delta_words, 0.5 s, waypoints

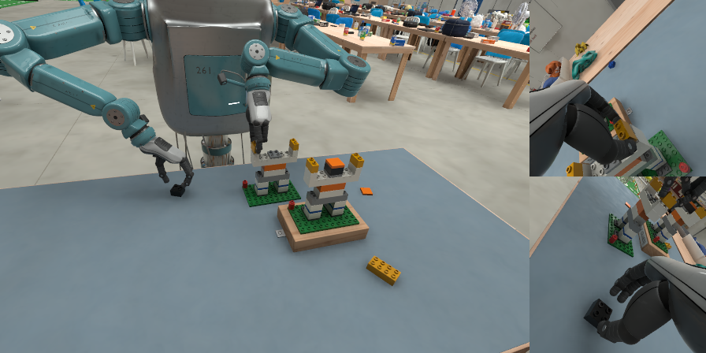R -230 475 639, 0 100 0, 99 0 -16, 40, tips 15 19 124, 24 74 125, 6 74 125. L -3 351 642, 0 100 -1, -29 0 96, 15, tips 16 -26 124, 15 -66 125, 7 -45 62. Base. Camera 524, 3 57 82, 100 -6 0

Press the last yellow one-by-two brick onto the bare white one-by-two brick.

R right 0 open 1t500499500i500500500m500500501 L right 0 close 15t501480494i504520494m500500500 B500500500
